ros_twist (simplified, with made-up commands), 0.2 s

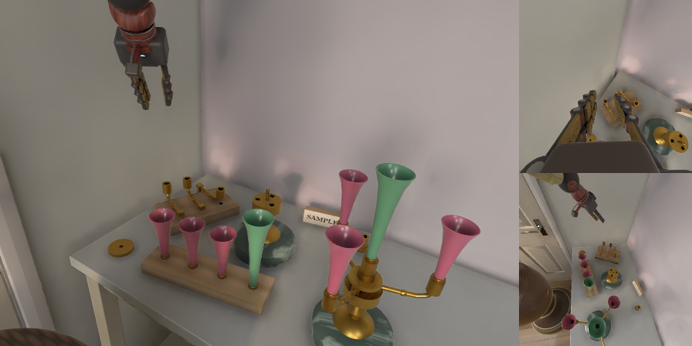R 607 314 343, 46 31 -83, 58 -82 2, 38. Base. Camera 40 -288 579, 77 43 -47, 51 -86 7

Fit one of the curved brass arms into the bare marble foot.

twist: {linear: {x: -0.004, y: 0.003, z: -0.022}, angular: {x: 0.00, y: 0.00, z: 0.00}}
gripper: {position: 0.038}
cmd_vel: {linear: {x: 0.000, y: 0.000}, angular: {z: 0.00}}
